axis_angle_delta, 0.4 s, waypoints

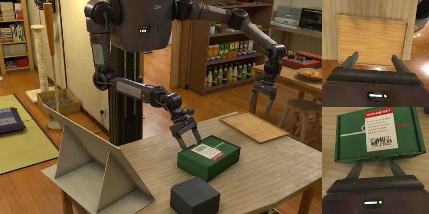R 525 -23 800, 55 18 -82, 19 -98 -9, 80. L 463 445 857, -2 -26 -96, -100 6 0, 100. Base. Camera 1417 -823 1494, -75 53 -40, 56 83 3

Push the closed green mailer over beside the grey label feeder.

right position: 8.3 1.6 0.0; rotation: 0.79 -0.47 0.39 0.4
left position: 1.0 8.3 -2.2; rotation: 0.25 -0.36 0.90 0.7
base: 0.0 0.0 0.0
